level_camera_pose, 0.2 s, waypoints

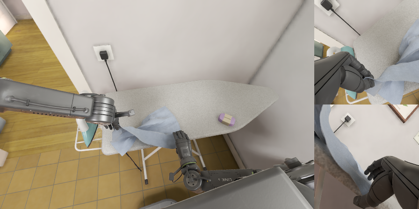R 88 655 296, -14 70 70, -14 -72 68, 48, tips 13 8 104, 18 71 105, 3 65 105, -10 73 102, -23 70 92. L -160 516 293, 7 98 -18, 33 -20 -92, 0, tips 13 -31 105, 18 -43 106, 3 -38 105, -10 -38 102, -24 -40 92. Camera 1533, 0 79 61, 100 0 0
R522664324486570570486428568048t500500500i500500500m500500500r500500500l500500500 L460629323507598482533480408000t500500500i500500500m500500500r500500500l500500500

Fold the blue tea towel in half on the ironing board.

R522663323486570570486428568039t500505500i500495500m500495500r500495500l500497499 Lt501483494i499510496m501504498r500499500l500499500
